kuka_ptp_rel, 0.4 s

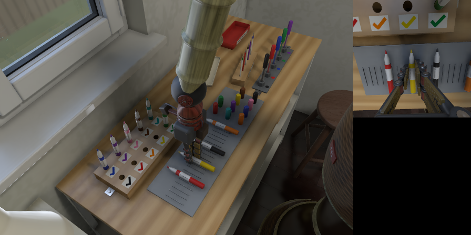R joints -1 63 -9 113 1 12 -160, 568 15 28, -1 0 -100, -34 -94 0, 14. Torso joints 348. Camera 463 476 755, 19 -63 -76, -97 -23 -6

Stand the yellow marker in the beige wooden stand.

PTP_REL {A1 -0.34, A2 -1.05, A3 0.29, A4 1.31, A5 -4.08, A6 -1.92, A7 5.05}
GRIP(0.4)
